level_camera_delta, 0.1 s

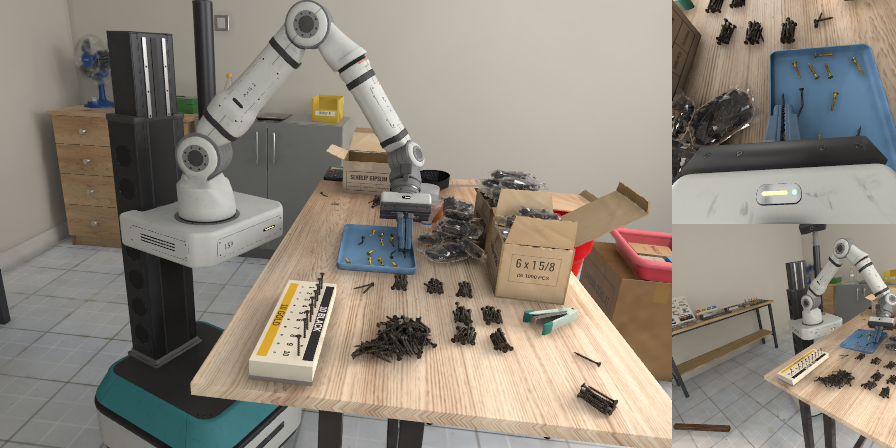R 164 392 1000, -5 71 -70, -100 0 7, 2. Base. Camera 412, 1 33 94, 100 -4 0

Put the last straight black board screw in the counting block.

R500496500501501499498 B500500500
